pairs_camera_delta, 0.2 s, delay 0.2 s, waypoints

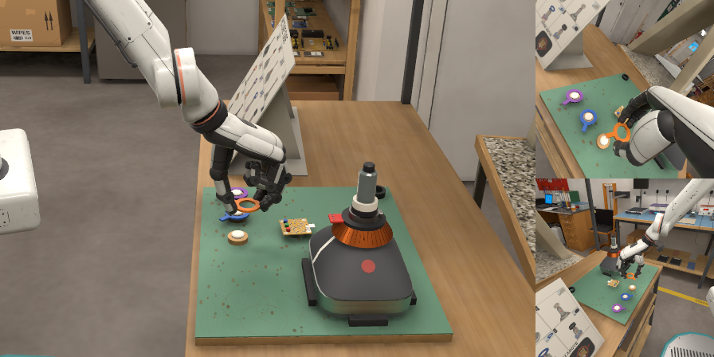R -38 41 1244, -3 89 46, 89 -19 42, 38, tips 21 37 176, 34 96 178, 8 97 177, -14 58 81, -31 58 73. Base. Camera 720, 3 -89 -46

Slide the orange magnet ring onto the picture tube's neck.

position x=+52 y=-56 z=-63 rotation rx=+0.3 ry=-9.1 rz=-4.1 grip=-14 thumb thumb_x=+5 thumb_y=+33 thumb_z=-11 index index_x=-3 index_y=-16 index_z=-5 middle middle_x=+0 middle_y=-16 middle_z=-6 ring ring_x=+0 ring_y=+3 ring_z=-2 little little_x=+0 little_y=+0 little_z=+0 | base forward=+0 left=+0 turn_left=+0.0
